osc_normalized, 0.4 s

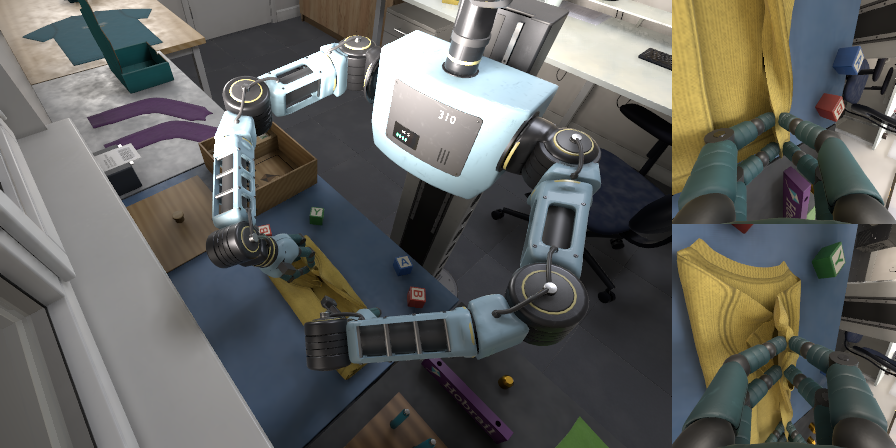R 418 -62 64, -60 7 -80, -79 9 60, 0, tips 18 -4 131, 19 12 131, -19 7 133, -19 -9 132. L 409 154 34, -64 7 -77, -76 9 64, 0, tips 18 0 131, 19 -15 130, -19 -12 130, -19 5 131. Base. Camera 690 259 716, -48 -41 -78, -69 73 4

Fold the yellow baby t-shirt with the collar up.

[0.048, -0.004, -0.060, 0.014, 0.068, -0.003, 1.00, 0.000, 0.000, 0.000, 0.000, 0.000, 0.000, 0.000, 0.000, 0.000, 0.000, 0.000, 0.000, 0.021, -0.002, -0.016, 0.011, 0.074, 0.001, 1.00, 0.000, 0.000, 0.000, 0.000, 0.000, 0.000, 0.000, 0.000, 0.000, 0.000, 0.000, 0.000, 0.000, 0.000, 0.000]
